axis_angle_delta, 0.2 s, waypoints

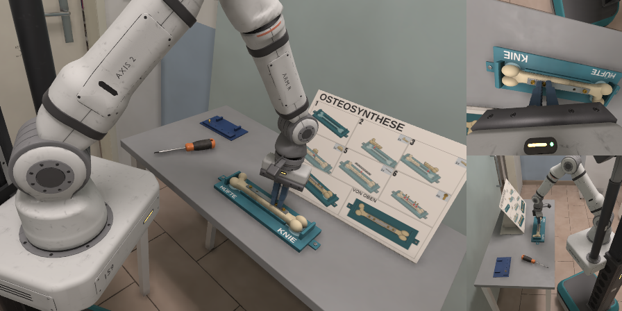R 447 284 52, 0 0 -100, -98 22 0, 7. Base. Camera 433 -363 596, -15 82 -56, 96 26 12

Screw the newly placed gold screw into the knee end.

position: 0.0 0.0 0.0; rotation: 0.02 0.01 -1.00 24.8; gripper: 1.1
base: -0.1 0.0 0.0
